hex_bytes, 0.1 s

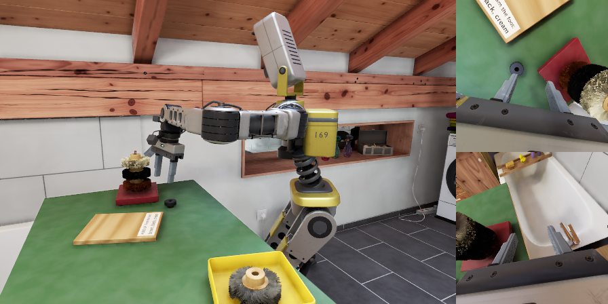R -337 255 1169, -72 67 -19, -25 0 97, 62. L -213 272 920, -17 99 1, -77 -14 62, 58. Base. Camera 374, 0 20 98, 100 0 0

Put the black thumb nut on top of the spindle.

80080080080080080070580179986185E7B975378A800800800
